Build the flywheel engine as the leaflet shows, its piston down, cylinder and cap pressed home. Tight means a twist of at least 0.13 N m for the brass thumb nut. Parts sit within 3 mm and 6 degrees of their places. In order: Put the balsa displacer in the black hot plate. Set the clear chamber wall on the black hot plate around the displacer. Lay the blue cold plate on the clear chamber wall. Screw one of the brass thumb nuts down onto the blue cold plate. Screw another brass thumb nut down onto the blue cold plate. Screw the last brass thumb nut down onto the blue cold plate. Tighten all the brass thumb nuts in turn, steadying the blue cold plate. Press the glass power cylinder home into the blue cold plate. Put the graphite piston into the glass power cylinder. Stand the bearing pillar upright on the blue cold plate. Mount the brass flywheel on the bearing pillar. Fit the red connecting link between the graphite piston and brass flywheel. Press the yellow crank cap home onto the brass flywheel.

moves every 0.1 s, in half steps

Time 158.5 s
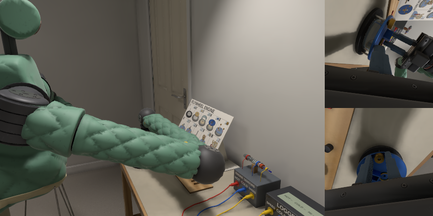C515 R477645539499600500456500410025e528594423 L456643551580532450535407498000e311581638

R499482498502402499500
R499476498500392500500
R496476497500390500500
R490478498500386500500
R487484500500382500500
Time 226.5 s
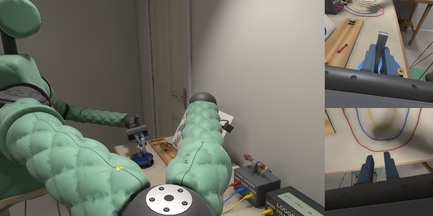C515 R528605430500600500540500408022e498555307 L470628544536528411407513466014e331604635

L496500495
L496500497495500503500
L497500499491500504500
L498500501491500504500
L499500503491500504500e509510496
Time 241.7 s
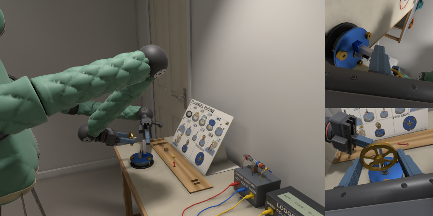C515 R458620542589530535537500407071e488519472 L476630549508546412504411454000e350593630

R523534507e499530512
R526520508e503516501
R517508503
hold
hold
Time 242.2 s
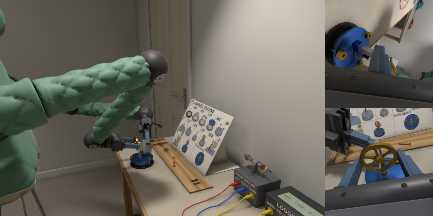C515 R462626544589528535537500407071e487523474 L475630549508547412504411454000e349593630

R499496498
hold
R503496501502502499500
R505496502
R507496501502502499500
R507496501
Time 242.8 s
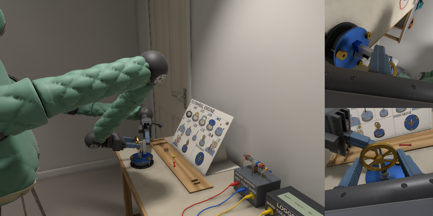C515 R464626544590527534535501406071e488523473 L475630549508547412504411454000e349593630

R509498500
R510496502
hold
hold
R498498496
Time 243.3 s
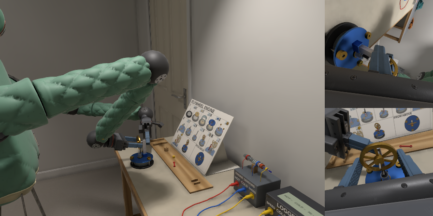C515 R466626545590527534535501406071e488523473 L475630549508547412504411454000e349593630

hold
hold
R499496498
R502496499
R509496500
R514496502
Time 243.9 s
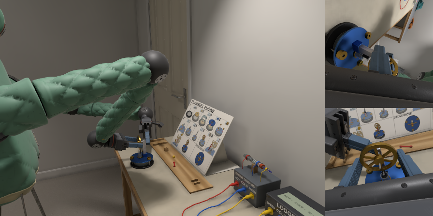C515 R467626546590527534535501406071e488523472 L475630549508547412504411454000e349593630

R514496502
R507496501
hold
R496498497
hold
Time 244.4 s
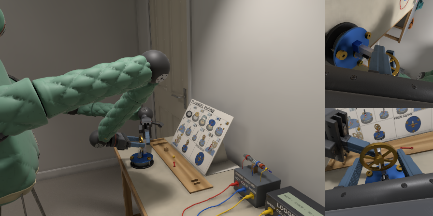C515 R469626546590527534535501406071e489522471 L475629549508547412504411454000e349593630

hold
hold
R499496498500500500521
hold
hold
R498498496
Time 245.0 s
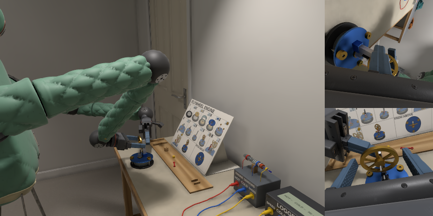C515 R469626546590527534535501406092e489522472 L475630549508547412504411454000e349593630

hold
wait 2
R480488490497498504500e494494505
R467476482492498506500
R486456484473494513500
R516440488457488520500
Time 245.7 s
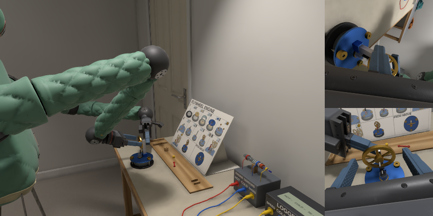C515 R465622544588535533538493408092e489516469 L475630549508546412504411454000e349593630

R541440488451484527500
R551456487452482529500e521418413
R561470489452478529500
R567482488453474531500
R573494486455472532500
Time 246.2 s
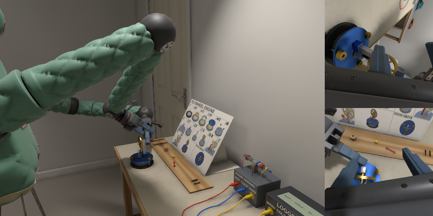C515 R480611541568569524559466427092e495494445 L475629549508547412504411454000e349593630

R576500484458472533500
R576508484459470535500e520502449
R572516484459468535500e521520464
R561528484463466535500e526546479
R550540485466466536500e532570487
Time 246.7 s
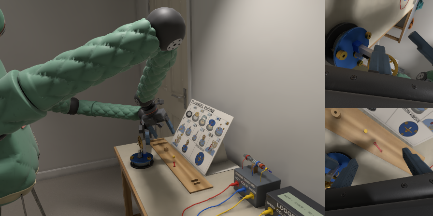C515 R499616538538592507587468462092e500494431 L475630549508547412504412454000e349593630

R541556488467462538500e534590497
R529570486472462540500e533608509
R521578488476466538500e527612516
R513576490480470534500e519608526
R506566493488480521500
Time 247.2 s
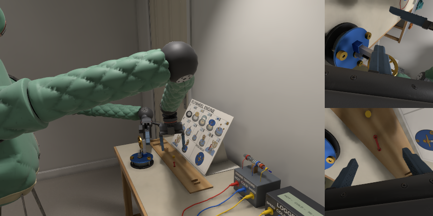C515 R508635536503599488600496498092e508518431 L476630549508547412504412454000e349593630

R502550495495490509500
R498526496
hold
hold
hold
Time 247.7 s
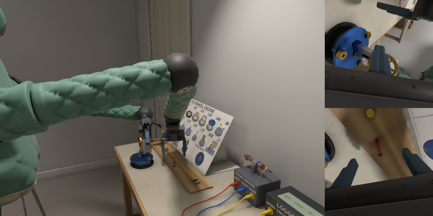C515 R508642535500599486600500502092e509524432 L475629549508547412504411454000e349593630

R501504497500500500460
R499508498500502500460
R498510496500502500460
R498510496500502500460
R498510496502502499466
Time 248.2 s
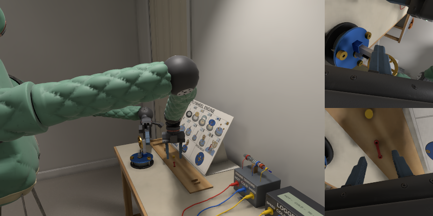C515 R508645535500599486600501501052e509526433 L475630549508547412504411454000e349593630

R498510496
R497518495
R498526496
R498526496
R498522496
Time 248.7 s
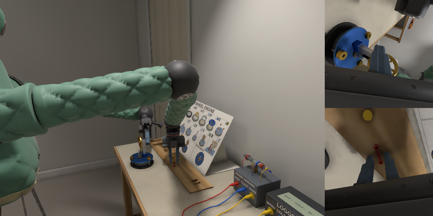C515 R508651535500599487600500501022e509530433 L475630549508547412504411454000e349593630

R498510496
hold
R500498496
hold
R498498496500500500478
hold
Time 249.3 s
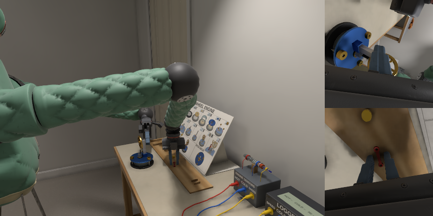C515 R508653535500599487600500501022e509531433 L475629549508547412504411454000e349593630

hold
R499498498
hold
hold
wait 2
R499472498501502497500
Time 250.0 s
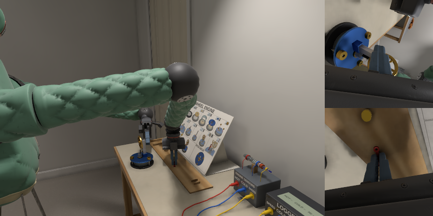C515 R508653535500599487600500501005e509531433 L475630549508547412504411454000e349593630

R497442499502504495500e496468500
R494414501508514485500e492436493
R489398501516522473500 L496496497
R487392501520526468500
R487390501521528466500
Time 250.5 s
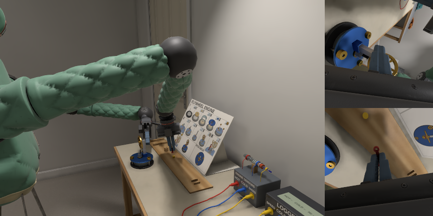C515 R506631535516599496597483485005e506510429 L475629549508547412504411454000e349593630

R484390503523530465500
R473396504525532464500e462410513
R452412505529532464500
R428426507534532464500
R412452506537530465500
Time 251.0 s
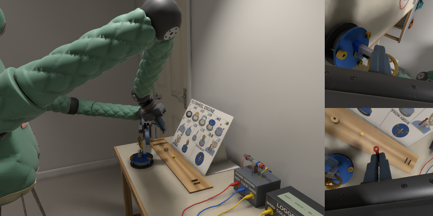C515 R496605537550586512578462451005e496484431 L475630549508546412504411454000e349593630

R403474506537526470500
R399488506537522471500e469504581
R396498505537522471500e466516598
R403512506542522471500e468538610
R410528505545522470500e467562622
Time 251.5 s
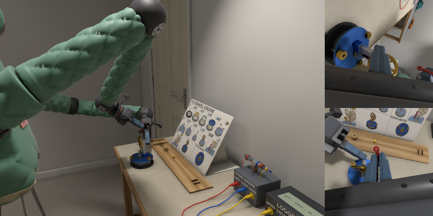C515 R469603539575562526554467422005e486484453 L475629549508546412504411454000e349593630

R427552504546518472500e468590625
R445572501546514472500e472614619
R462584500545512474500e475626607
R476586500543510478500e476628589
R493568503532506483500e488602554
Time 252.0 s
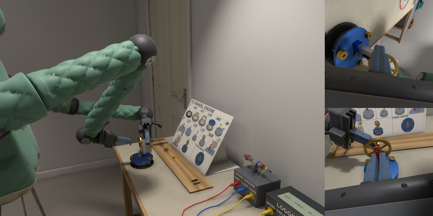C515 R455622540590528534537493407005e478511482 L475630549508547412504411454000e350593630

R507552506520502491500e507588519
R523534507509502496500e529570486
R529522506e526544481
R520510504
hold
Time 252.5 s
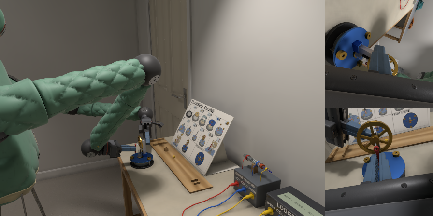C515 R460632543591521535536500407005e481526482 L475630549508547412504412454000e349593630

R497498499
hold
hold
R505498497
R509498500
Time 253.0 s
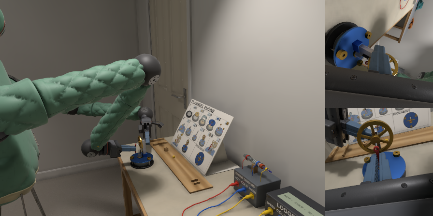C515 R460632543591521535536500407005e481526482 L475630549508547412504411454000e349593630

R507496501
R502496499
R502498499
R504498498
R504496498
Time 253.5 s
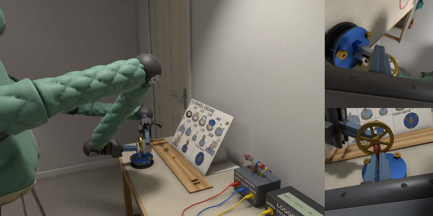C515 R462632544591521535536500407005e482526481 L475629549508547412504411454000e349593630

R502494499499500503500
R502494499
R501494497
hold
hold
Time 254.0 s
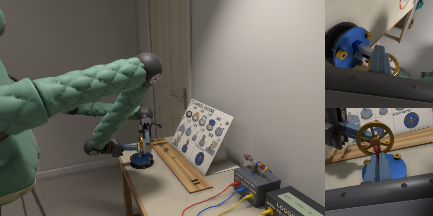C515 R462632544591522535536500407005e482525480 L475629549508547412504411454000e349593630

hold
R502496499
R504496498501500497500
R504498500502500495500
R504498500504500494500
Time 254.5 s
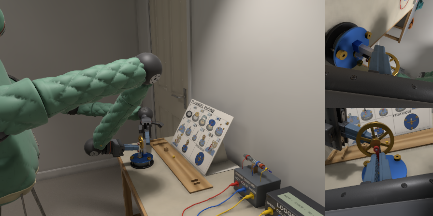C515 R463632544591520535536500407005e482525481 L475629549508547412504411454000e349593630

R506498499504500494500
R506498499502500495500
hold
R499496498501500497500
R499496498
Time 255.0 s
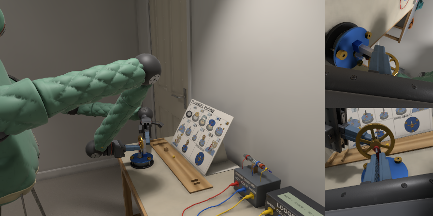C515 R464632544592516535536500407005e481526482 L475630549508547412504411454000e349593630

hold
R499496498500500500515
hold
hold
R498498496
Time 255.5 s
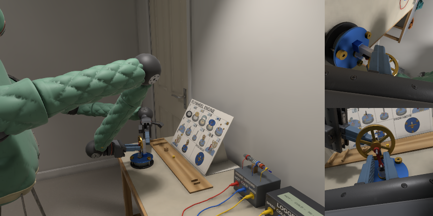C515 R465632544592516535536500407020e481526482 L475629549508547412504411454000e349593630

hold
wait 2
R480490490501500502500
R464478484502500508500e501492497
R477452489504500522500
R503426496504502536500
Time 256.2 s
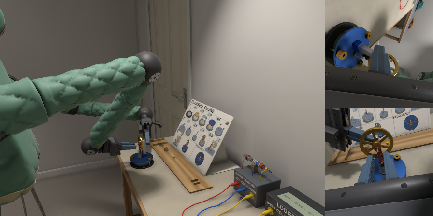C515 R460627543591523536536504407020e483522479 L475629549508546412504411454000e350593630

R520412500504504547500e565434385
R528410502507504552500e567440369
R541420507506506555500e567464360
R556438511505506557500e561488361
R576458515503510558500e554508371
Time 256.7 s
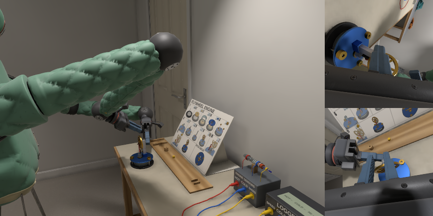C515 R469607545572562533524522406020e501508444 L475629549508547412504412454000e349593630

R587478516501512555500e545528393
R592494516500512551500e537542414
R593502518500512551500e530550433
R589512516498514552500
R586522513496514553500
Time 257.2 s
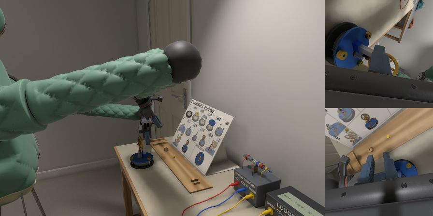C515 R494606550537590525500527404020e510517422 L475629549508547412504412454000e349593630

R574544512494516554500
R557564508492518553500
R536580505488518550500
R521590501486516546500
R512594501488514541500
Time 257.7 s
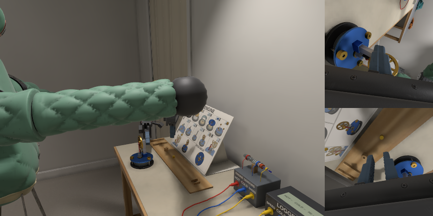C515 R508625553493599512474510404020e513542422 L475630549508547412504412454000e349593630

R508584498490512531500
R505570496494508520500
R501550497
R499524498
R496506497500500500500
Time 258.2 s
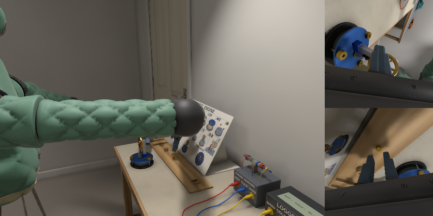C515 R509642553477597508468500405020e512556426 L475630549508547412504412454000e349593630

hold
hold
R497514499500500500508
R496530500e492520521
R495536498e492524521
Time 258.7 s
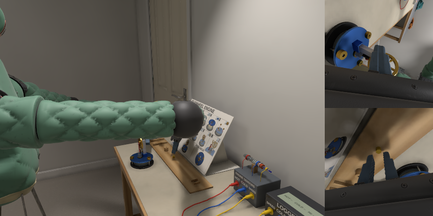C515 R509645553477597508468500405026e511558427 L475630549508547412504411454000e349593630

R495532498
R495526498
R496516497
R497506499
hold
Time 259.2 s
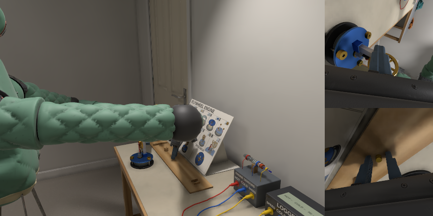C515 R508652554477597508468500405028e511561428 L475629549508547412504411454000e349593630

hold
hold
R498498496499500498472
hold
R499496498
hold
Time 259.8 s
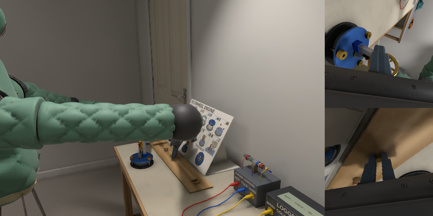C515 R508652554477597507468500405012e511561428 L475630549508547412504411454000e349593630

hold
hold
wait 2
R498472496502500499500
R496444495504498494500
R491420495508492479500
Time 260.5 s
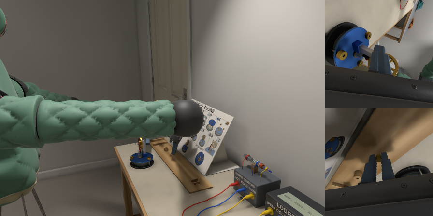C515 R508645553481598509469503405011e511557426 L475630549508547412504411454000e349593630

R487408495510486464500
R481398493511484457500
R477398493511482453500
R468404493511482448500
R455416488510482447500
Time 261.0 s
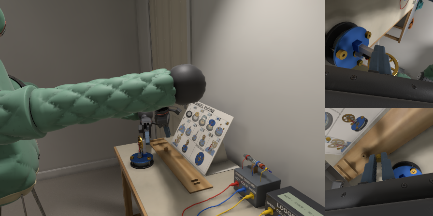C515 R501619552522595521491523403011e512531422 L475629549508547412504411454000e349593630

R440434484508482446500
R426454479505484445500e478432543
R413470479502484444500e472442566
R406482478499486447500e468458582
R407492477498490450500e463474595
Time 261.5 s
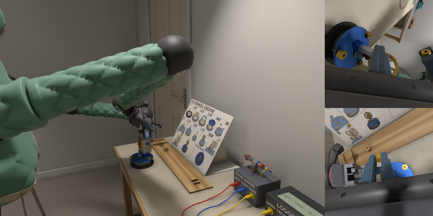C515 R479610547562572530518524405011e506512433 L475630549508546412504411454000e349593630

R405496476499490445500e453480615
R409508476498490444500e442494631
R414522477496490444500e429510644
R429544480494494445500e425534646
R447560485494498450500e425558637
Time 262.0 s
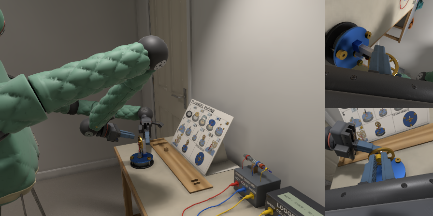C515 R457617541587534536535508407011e488510468 L475629549508546412504411454000e349593630

R475558494496500462500e443558600
R500546500496500478500
R519532502498500490500
R527520505
R519510502500500500500
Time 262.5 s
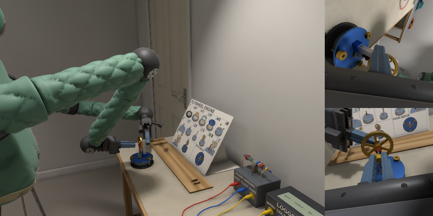C515 R460627543591521535536500407011e480520482 L475630549508547412504412454000e350593630

hold
hold
R497496499
R500496500
R504494500
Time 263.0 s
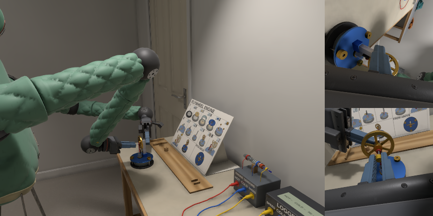C515 R460627543591521535536500407011e480520482 L475630549508547412504411454000e349593630

R507494501
R505494502501500497500
R504496500
R504496500500500500500
hold
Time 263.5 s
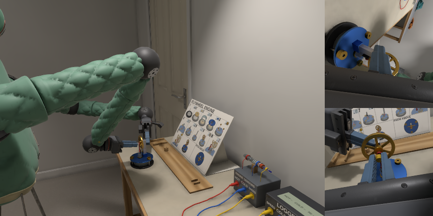C515 R462627544591520535536500407011e480520481 L475629549508547412504411454000e349593630

R504496498499500503500
R504496500500500504500
R504496500500500504500
R506496499499500503500
R507496501
